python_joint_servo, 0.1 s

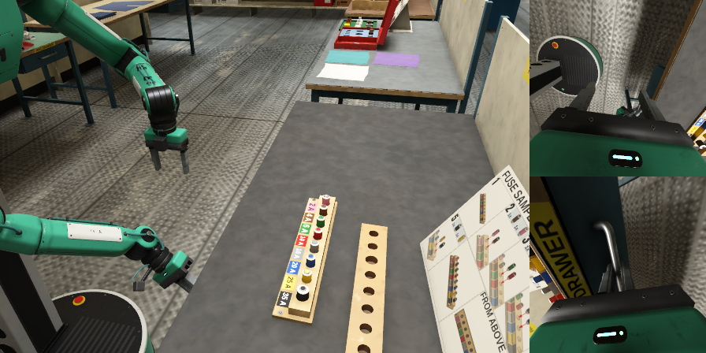R joints 23 -1 -68 44 -35 -42 6, 574 -3 716, 73 -3 -69, -69 2 -73, 12. L joints 20 43 -50 114 42 -91 -41, 425 229 953, 1 0 -100, 100 -4 1, 81. Torso joints 886. Base. Camera 940 -680 1555, -21 82 -54, 97 23 -3
right.servo_j([0.400, -0.011, -1.192, 0.766, -0.609, -0.738, 0.099])
right.gripper.move(0.012)
left.servo_j([0.345, 0.750, -0.868, 1.987, 0.733, -1.594, -0.709])
left.gripper.move(0.081)
torso.move(0.886)
base.move(0.000, 0.000, 0.000)

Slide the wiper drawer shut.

right.servo_j([0.412, -0.023, -1.187, 0.734, -0.614, -0.722, 0.108])
right.gripper.move(0.000)
left.servo_j([0.348, 0.747, -0.868, 1.980, 0.735, -1.594, -0.713])
